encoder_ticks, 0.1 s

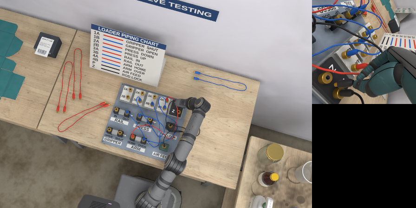R joints 22 49 19 48 25 80 -107, 605 -13 114, 23 0 -97, 0 100 0, 0, tips 13 34 104, 14 46 105, 5 37 56. Torso joints 495. Base. Camera 30 -19 1957, 28 7 -96, 29 -96 2
2294,2604,2264,2596,2328,2959,827,0,13,34,104,14,46,105,5,37,56,495,0,0,2048

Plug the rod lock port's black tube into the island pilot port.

2276,2607,2253,2507,2326,3018,926,0,13,37,103,14,43,104,5,37,56,495,0,0,2048
